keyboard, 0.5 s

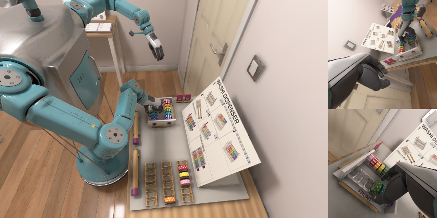R -30 702 548, 0 100 0, 100 0 9, 32, tips 15 14 124, 15 79 126, 7 43 73. L -19 545 837, 17 99 2, -64 10 76, 16, tips 16 -31 124, 24 -62 125, 6 -62 125. Base. Camera 760, 3 78 63, 100 -4 0

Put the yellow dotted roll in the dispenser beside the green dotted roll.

R> d32 r29 s80
